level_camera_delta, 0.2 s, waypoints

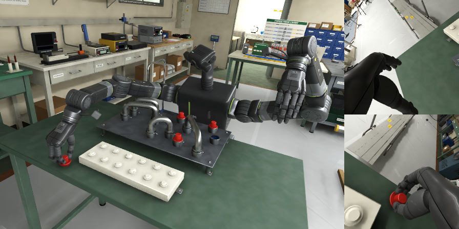R -353 532 682, 0 100 0, -45 0 -89, 16, tips 15 29 124, 23 59 125, 6 62 125, -10 40 65, -22 39 59. L 370 277 671, 0 100 0, 45 0 89, 96, tips 15 12 123, 21 -106 124, 4 -106 125, -13 -107 122, -28 -104 102. Base. Camera 1411, 4 43 90, 100 -8 0

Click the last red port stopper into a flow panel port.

R500498499500500500484t503528489i499488496m499485493r500500497l501501497 L500500500500500500500 B500500500
